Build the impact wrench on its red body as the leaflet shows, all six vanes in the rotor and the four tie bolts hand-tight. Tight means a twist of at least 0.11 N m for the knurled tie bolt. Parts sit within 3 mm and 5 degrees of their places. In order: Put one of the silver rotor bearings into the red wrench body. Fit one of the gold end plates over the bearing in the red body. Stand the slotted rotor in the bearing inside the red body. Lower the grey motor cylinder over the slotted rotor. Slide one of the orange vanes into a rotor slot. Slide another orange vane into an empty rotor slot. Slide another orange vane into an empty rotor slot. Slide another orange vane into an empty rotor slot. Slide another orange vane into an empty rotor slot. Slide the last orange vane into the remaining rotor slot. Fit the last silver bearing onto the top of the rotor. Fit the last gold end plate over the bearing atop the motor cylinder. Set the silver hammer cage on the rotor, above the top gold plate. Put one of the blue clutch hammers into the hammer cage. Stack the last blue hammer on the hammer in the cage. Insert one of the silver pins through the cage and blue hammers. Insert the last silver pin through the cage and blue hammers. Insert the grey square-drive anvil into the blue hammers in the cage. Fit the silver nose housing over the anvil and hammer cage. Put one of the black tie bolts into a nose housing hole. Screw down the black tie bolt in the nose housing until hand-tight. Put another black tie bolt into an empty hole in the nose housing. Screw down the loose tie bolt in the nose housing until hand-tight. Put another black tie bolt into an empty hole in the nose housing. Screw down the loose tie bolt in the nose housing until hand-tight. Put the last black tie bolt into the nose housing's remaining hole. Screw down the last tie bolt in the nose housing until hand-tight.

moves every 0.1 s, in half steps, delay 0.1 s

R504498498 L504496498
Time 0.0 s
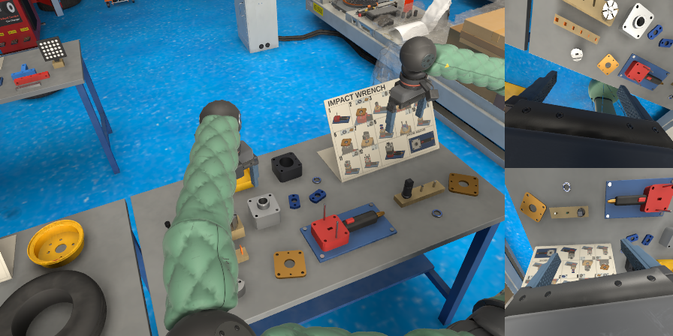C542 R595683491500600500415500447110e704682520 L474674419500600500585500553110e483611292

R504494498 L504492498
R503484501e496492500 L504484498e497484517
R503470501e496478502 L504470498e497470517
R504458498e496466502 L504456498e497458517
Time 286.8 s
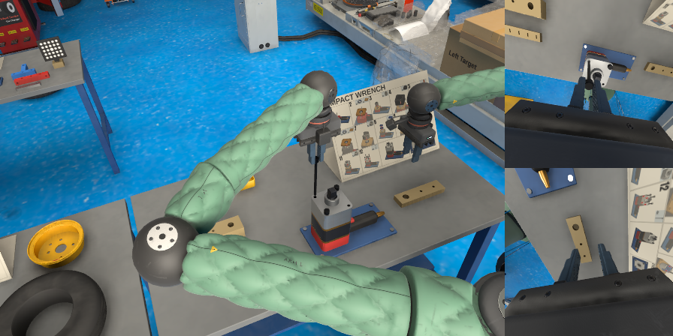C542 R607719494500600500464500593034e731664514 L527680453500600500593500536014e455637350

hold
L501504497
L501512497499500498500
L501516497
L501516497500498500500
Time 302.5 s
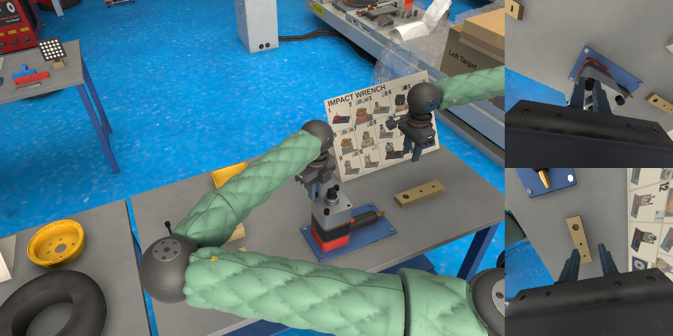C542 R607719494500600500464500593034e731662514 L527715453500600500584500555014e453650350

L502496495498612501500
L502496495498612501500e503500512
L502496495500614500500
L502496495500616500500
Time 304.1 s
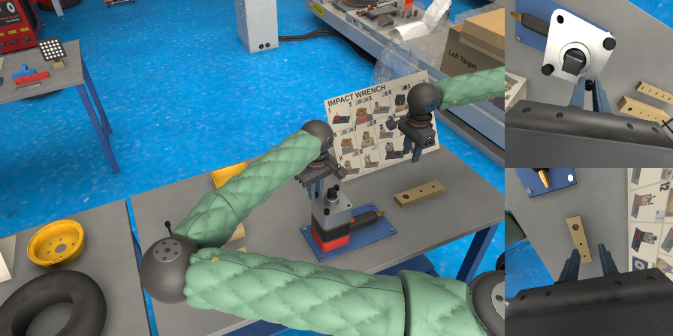C542 R607719494500600500464500593034e731663514 L527715453500600500410500457014e453651350

L501496497500612500500
L501496497500602500500e502502508
L501496497500566500500
hold
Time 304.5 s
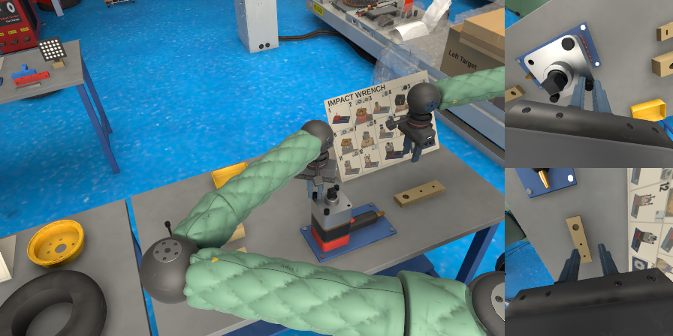C542 R607719494500600500464500593034e731664514 L527715453500600500406500534014e454650350

L501496497500504500500
hold
L501496497500498500514
L501496497500488500508
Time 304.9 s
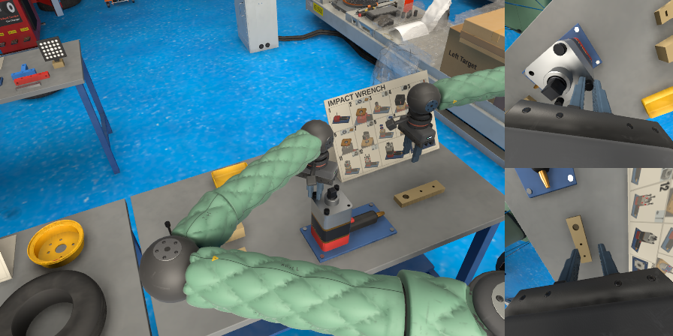C542 R607719494500600500464500593034e731663514 L527715453500600500410500544014e454650351

L501498497500472500500
L501500497500438500500
L501498497500408500500e501504506
L501496497500392500500
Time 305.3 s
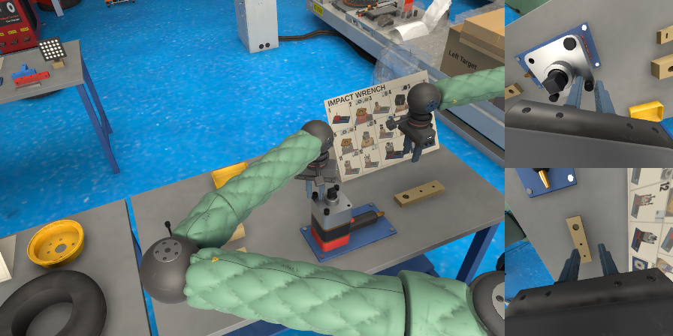C542 R607719494500600500464500593034e731663514 L527715452500600499401500513022e454651350

L501496497500390500500
L501498497500390500500e501506506
L502498499501386502500
L502498499501388502500e503498512
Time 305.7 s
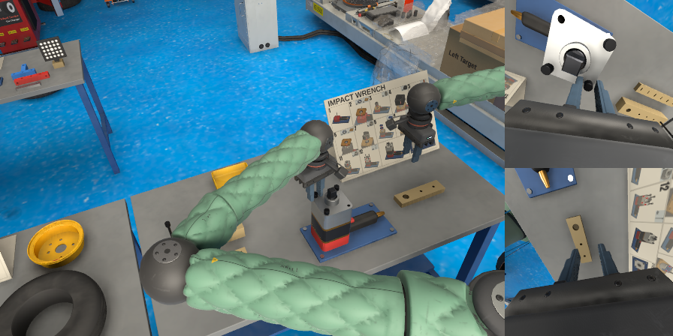C542 R607719494500600500464500593034e731663514 L527715452500600500422500438022e453651350

L501498497500388500500
L499496498500390500500
L499496498500388500500e503504510
L501498497500388500500
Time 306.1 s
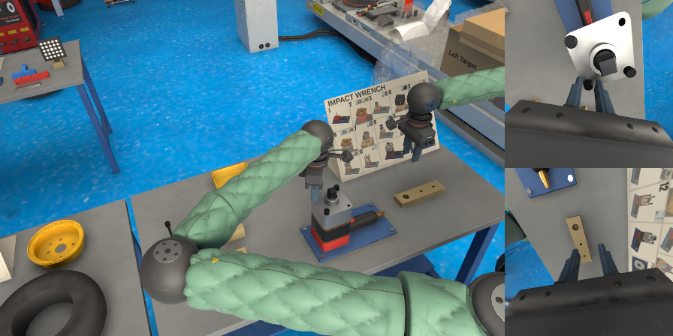C542 R607719494500600500464500593034e731664514 L527715453500600500492500400022e453651350

L501496497500388500500e502502508
L501498497500388500500
L502496499500390500500e503500510
L502498499500388500500
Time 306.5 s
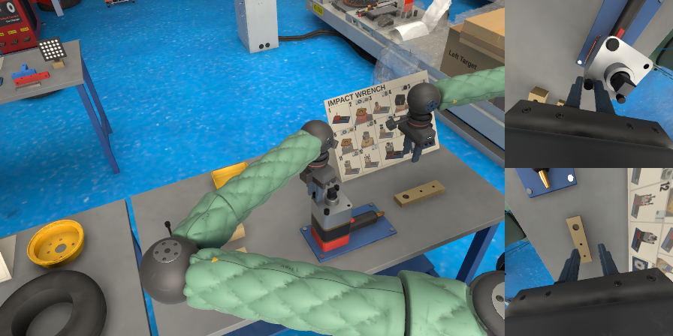C542 R607719494500600500464500593034e731663514 L527715452500600500567500426022e453651350

L501496497500388500500
L501498497500388500500e502506508
L501498497500390500500
L501496497500388500500e501504506
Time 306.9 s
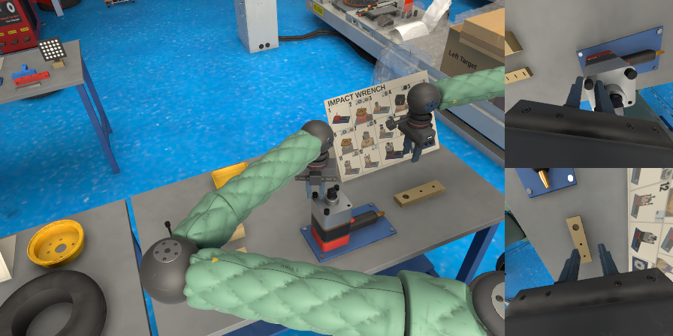C542 R607719494500600500464500593034e731663514 L527715452500600500600500498022e453651350

L501498497500388500500
L500496500500390500500e502500508
L500498500500388500500
L501496497500390500500
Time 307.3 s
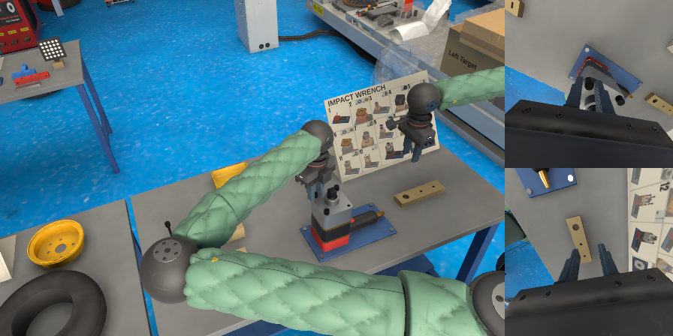C542 R607719494500600500464500593034e731663514 L527715453500600500570500571022e454651350

L501496497500386500500e500502504
L501496497500390500500
L501496497501388502496
L501498497500388500500e501506506
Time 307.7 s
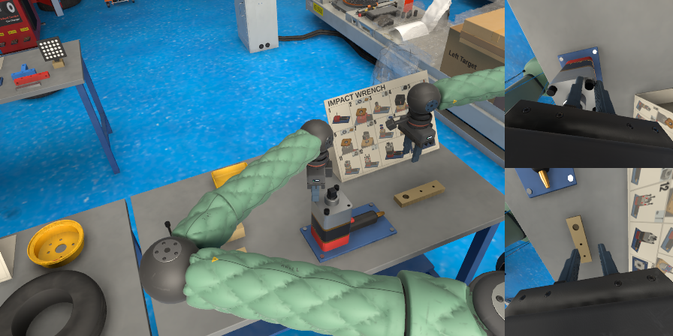C542 R607719494500600500464500593034e731663514 L527715452500600499496501600022e453650350

L502498499500398500484
hold
L503498496500502500500
L503498496500558500500e501500506
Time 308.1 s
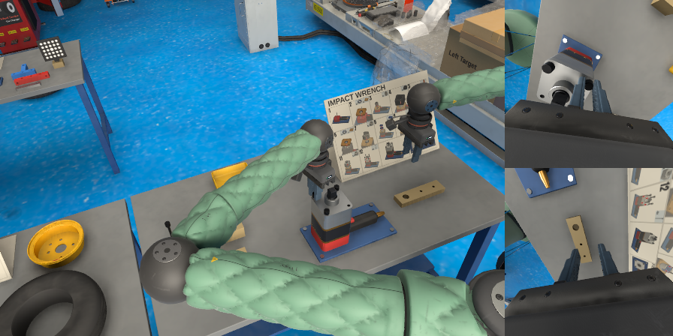C542 R607719494500600500464500593034e731663514 L527715453500600499445501583015e453651350

L503498496500594500500
L503498496500612500500
L503498496500614500500e502502508
L503498496500614500500
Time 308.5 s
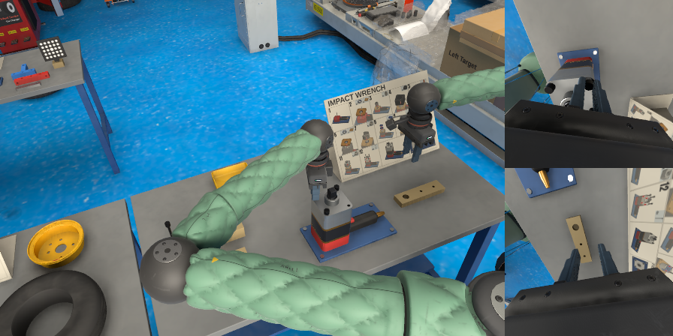C542 R607719494500600500464500593034e731664514 L527715453500600500507500600015e453651350

L503498496500614500500
L502498495500616500500e501504506
L502498495500612500500
L502498495500614500500e500504504
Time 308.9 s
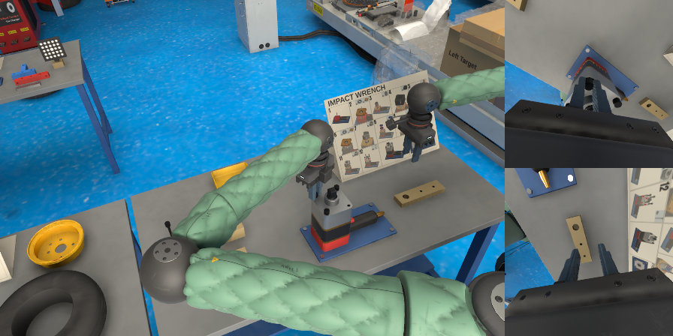C542 R607719494500600500464500593034e731664514 L527715453500600500578500563015e454651350

L502498495500614500500
L502498495500616500500e501502506
L502498495500616500500
L502498495500614500500
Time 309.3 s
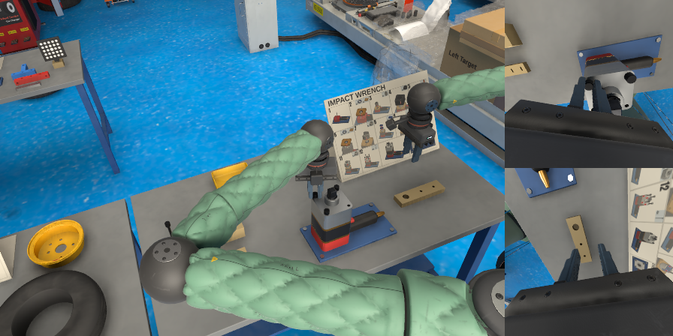C542 R607719494500600500464500593034e731663514 L527715453500600500599500487015e453651350

L502498495498616501500e503504512
L500498496498616501500
L500498496498616501500e503504510
L500496496500616500500
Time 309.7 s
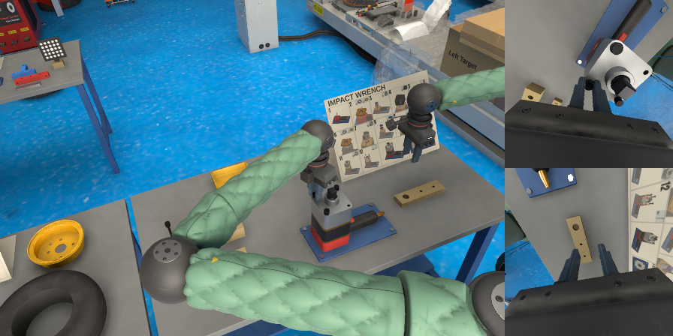C542 R607719494500600500464500593034e731664514 L527715453500600500558500419015e453651350

L500496496500614500500e501498506
L500496496500614500500
L500496496500614500500
L500496496500616500500e501506506
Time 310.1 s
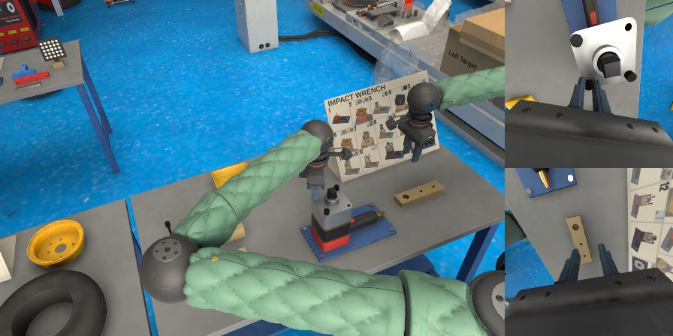C542 R607719494500600500464500593034e731663514 L527715453500600500481500402015e453650350

L500496496500614500500
L500496496500614500500e501502506
L500496496500614500500
L501496497500612500500e503500510
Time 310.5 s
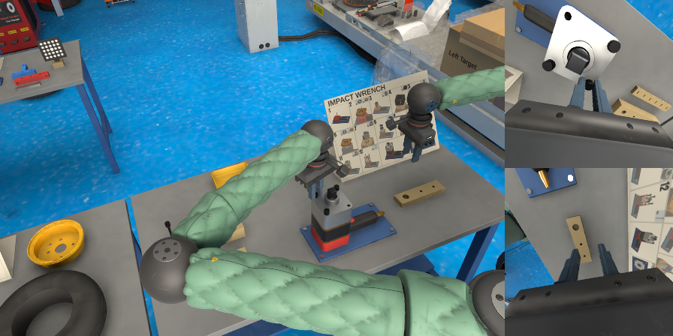C542 R607719494500600500464500593034e731663514 L527715453500600500415500447015e453651350

L501496497500614500500
L501496497500614500500
L501496497500606500500e502500508
L501496497500566500500
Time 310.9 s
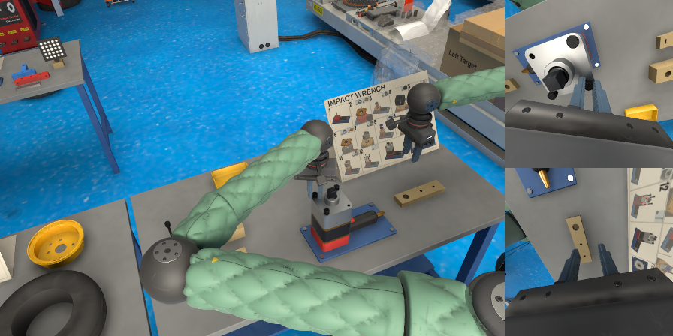C542 R607719494500600500464500593034e731664514 L527715453500600500403500526015e454651350

L501496497500524500500
hold
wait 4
L502494495
hold
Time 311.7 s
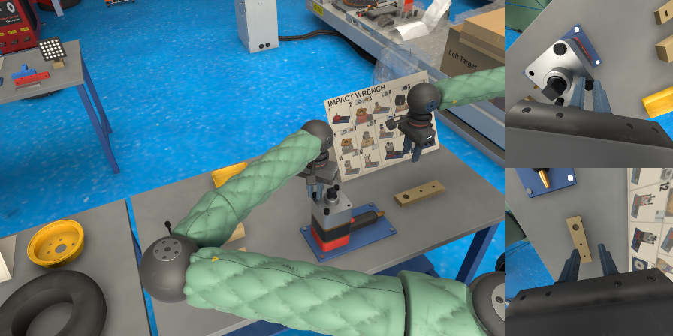C542 R607719494500600500464500593034e731664514 L527715453500600500410500544015e454650350

hold
hold
L503496496500488500515
L503496496500470500507
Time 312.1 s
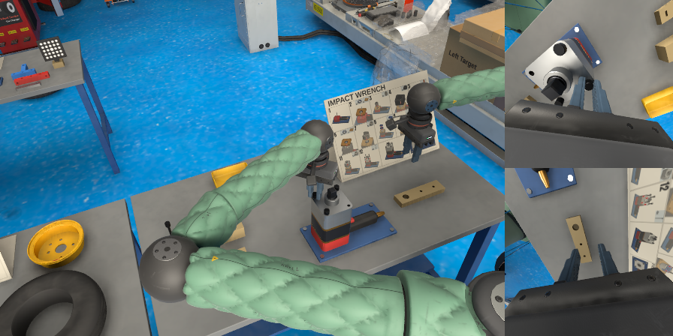C542 R607719494500600500464500593034e731664514 L527715453500600500410500544015e454650350

L503496496500438500500
L501496497500408500500
L499498498500392500500e501504506
L499498498500388500500
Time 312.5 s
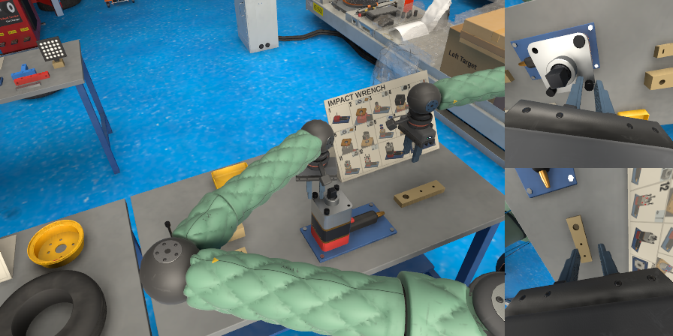C542 R607719494500600500464500593034e731664514 L527715452500600500400500494022e453651350

L501498497500388500500e501502506
L501498497500388500500
L502496499501386502500e503502510
L501498497501386502500
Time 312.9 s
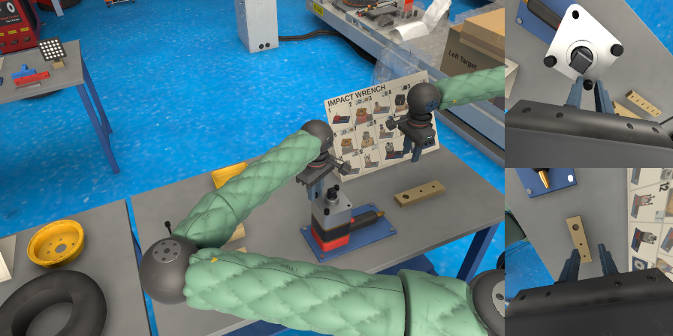C542 R607719494500600500464500593034e731663514 L527715452500600500436500423022e453651350

L502496499500388500500e503500510
L499496498500390500500
L501498497500390500500
L501500497500388500500e503504510
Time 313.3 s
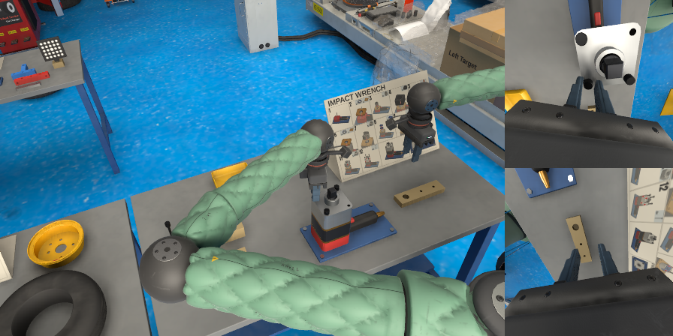C542 R607719494500600500464500593034e731663514 L527715452500600500513500401022e453650350

L500496500500390500500
L501496497500390500500
L501498497500390500500e502506508
L501496497500388500500
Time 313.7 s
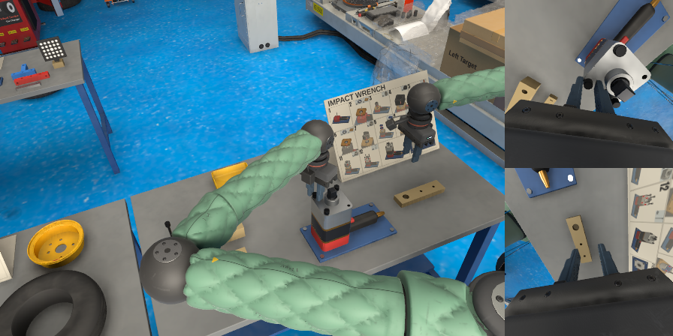C542 R607719494500600500464500593034e731664514 L527715452500600500580500440022e453651350

L501496497500388500500e501500506
L501498497500388500500
L502496499500390500500
L501498497500388500500e502508508
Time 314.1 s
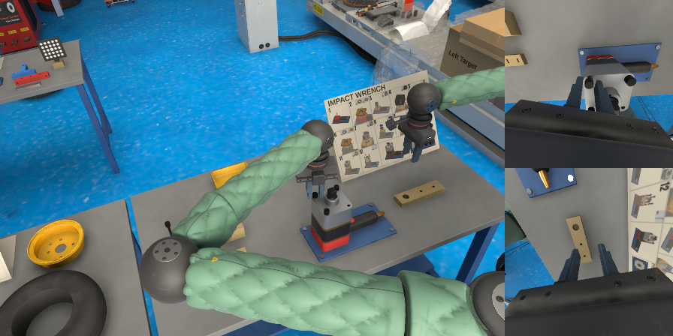C542 R607719494500600500464500593034e731664514 L527715452500600500598500519022e453650350

L501498497500390500500
L501496497500386500500e500502504
L501498497500388500500
L500496500501388502500e503500510
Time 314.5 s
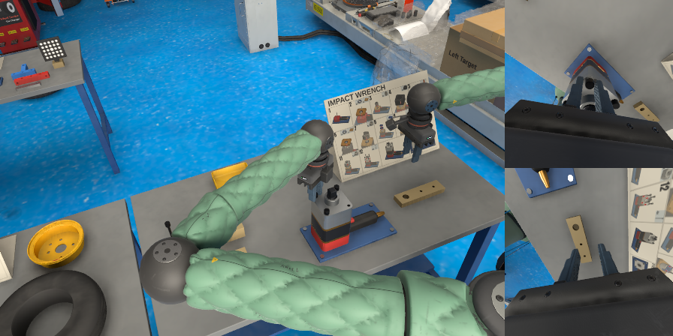C542 R607719494500600500464500593034e731663514 L527715452500600499554500584022e453651350

L500498500500388500500
L501496497502390499497e503502507
L501498497500390500500
L501496497500398500485
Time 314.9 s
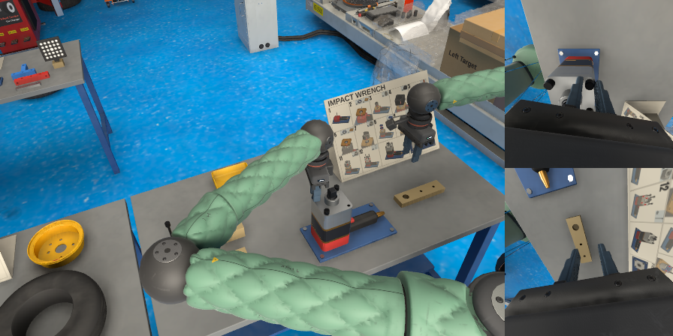C542 R607719494500600500464500593034e731664514 L527715452500600500476500597022e453650350

hold
L502498495500502500500
L502498495500556500500e503498510
L502498495500592500500
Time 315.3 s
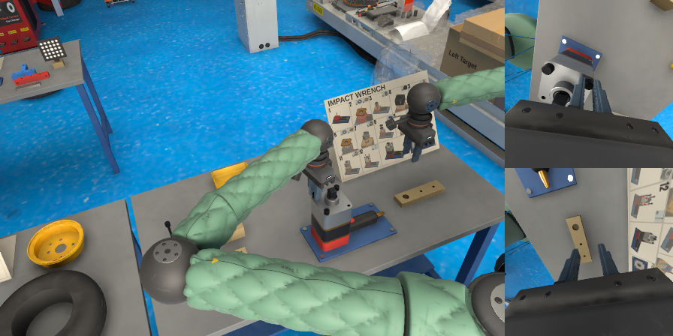C542 R607719494500600500464500593034e731664514 L527715453500600500452500588014e453651350

L502498495500608500500
L502496495500610500500e501508506
L502496495500610500500
L502496495500610500500e501502506
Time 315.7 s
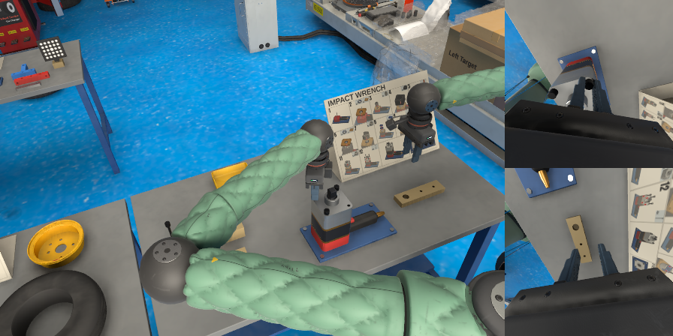C542 R607719494500600500464500593034e731664514 L527715453500600500525500597014e453651350

L502496495500610500500
L502496495500612500500e501502506
L502496495500612500500
L502496495500610500500e501504506
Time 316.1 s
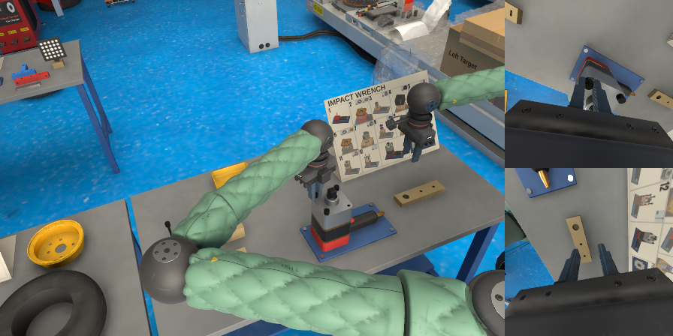C542 R607719494500600500464500593034e731663514 L527715453500600500586500551014e453651350

L502496495500612500500
L502496495498608501500e503498512
L502496495498608501500
L502496495500610500500
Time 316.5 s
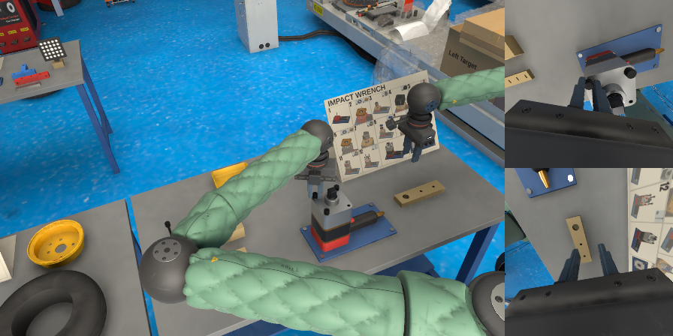C542 R607719494500600500464500593034e731664514 L527715453500600500597500475014e453650350

L502496495500610500500e503500510
L502496495500612500500
L502496495500610500500
L502494495500612500500e502508508
